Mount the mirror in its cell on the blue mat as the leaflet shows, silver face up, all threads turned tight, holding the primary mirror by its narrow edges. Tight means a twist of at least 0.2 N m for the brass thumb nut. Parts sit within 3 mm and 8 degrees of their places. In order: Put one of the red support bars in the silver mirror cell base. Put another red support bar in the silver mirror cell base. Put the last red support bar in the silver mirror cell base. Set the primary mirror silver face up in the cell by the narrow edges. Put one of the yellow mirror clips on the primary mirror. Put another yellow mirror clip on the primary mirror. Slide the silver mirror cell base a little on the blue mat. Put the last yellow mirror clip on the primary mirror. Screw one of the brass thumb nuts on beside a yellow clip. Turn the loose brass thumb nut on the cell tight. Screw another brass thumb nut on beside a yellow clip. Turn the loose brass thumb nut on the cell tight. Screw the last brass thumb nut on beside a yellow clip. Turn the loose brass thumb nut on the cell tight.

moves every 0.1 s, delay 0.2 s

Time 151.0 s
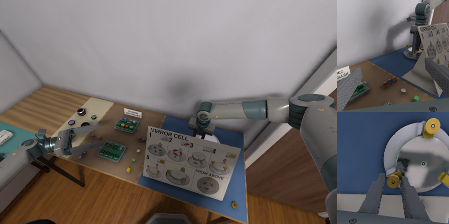C548 R544686358501600500598499480032e611579322 L415650346591516539542478412128e355614237

R500499499499434500500
R501498499499434500500e494489506
R501499499499434500500
R501499499499434500500
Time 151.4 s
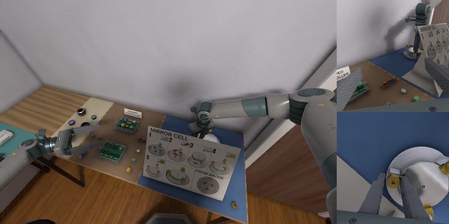C548 R544686358501600500585499552032e609575324 L415649346591516539542478412128e355614238

R501499499500434500500
R500499499500434500500e494490505
R501499499500440500468
R501498499500475500500
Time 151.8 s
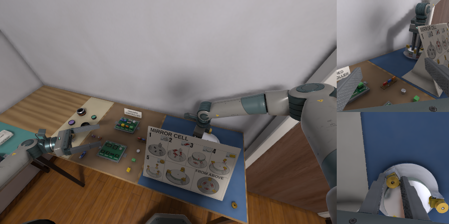C548 R544686358501600500527499596032e608572325 L415649346591516539542478412128e355614237

R501499499500516500500
R501499499500548500500e501507498
R501499499500561500500
R501499499500565501500
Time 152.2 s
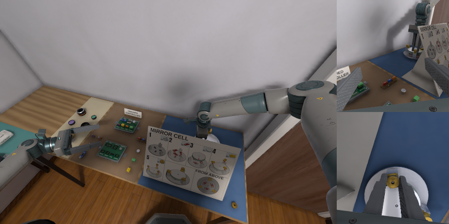C548 R544686358501600500522499597024e608572325 L415649346591516539542478412128e355614237

R501499499501566501500
R501499499501566500500e503510496
R501499499501566500500
R500499499500566500500
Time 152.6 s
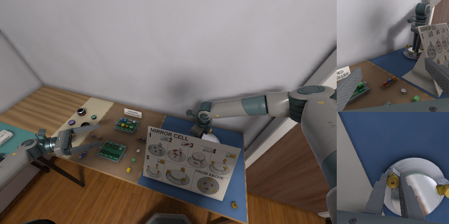C548 R544686358500600500582499557024e609575324 L415649346591516539542478412128e355614237

R500499499501567500500
R500499498501567500500e502511496
R500499498501566500500
R500499498500566500500
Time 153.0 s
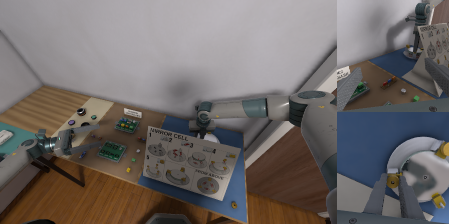C548 R544686358501600500599499485024e611579322 L415649346591516539542478412128e355614237

R500499498500566501500
R500499499500566501500e501512495
R500499499501566501500
R500499499501566500500
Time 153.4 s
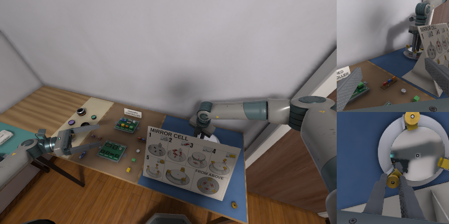C548 R544686358501600500563500422024e612583320 L415649346591516539542478412128e355614237

R500499499501560500510
R499499499500525500509e499505499
R501500498500485500500
R501500499500453500500
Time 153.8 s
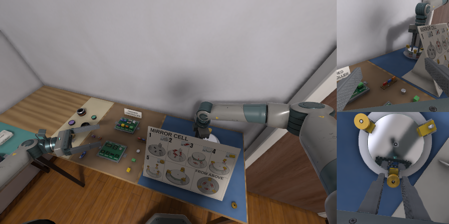C548 R544686358501600500504500400033e612587319 L415650346591516539542478412128e355614238

R501499499500439500500e496487507
R501499499499435500500
R501498500499434500500
R501499499499433500500
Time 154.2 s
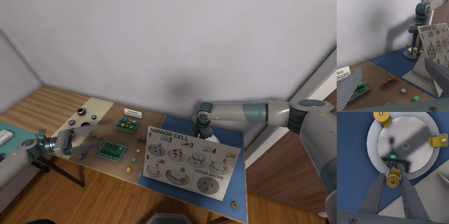C548 R544686358501600500558500418033e612583321 L415649346591516539542478412128e355614238

R500499499500433500500e496488506
R501500499500433500500
R500499499500434500500
R501499499499434500500e495487506
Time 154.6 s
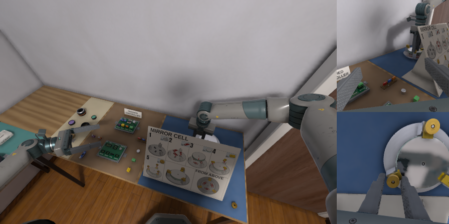C548 R544686358501600501598499480033e611579322 L415650346591516539542478412128e355614238

R500499499499434500500
R501499499499434500500
R501499499499434500500
R501499499499434500500
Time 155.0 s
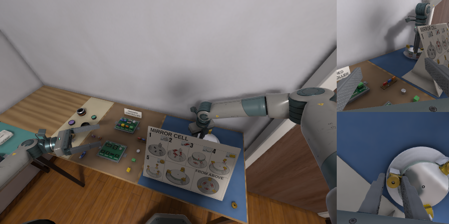C548 R544686358501600500585499552033e609575324 L415650346591516539542478412128e355614238

R501499499500434500500e494491505
R501499499500434500500
R501499499500440500468
R501499499500475500500
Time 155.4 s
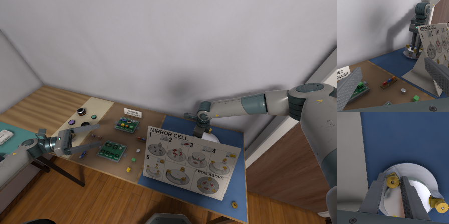C548 R544686358501600501518499598030e608572325 L415650346591516539542478412128e355614238

R501499499500515500500e499502500
R501499499500548501500
R501499499500562501500
R501499499500566501500e503508497
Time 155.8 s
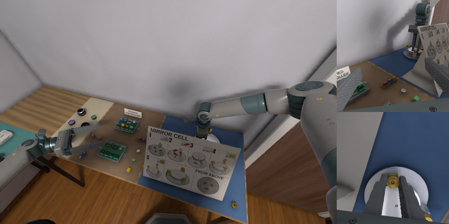C548 R544686358501600500531499595024e608572325 L415650346591516539542478412128e355614237

R501499499500566500500
R501500499501566500500
R500500499501566500500
R500500499501566500500
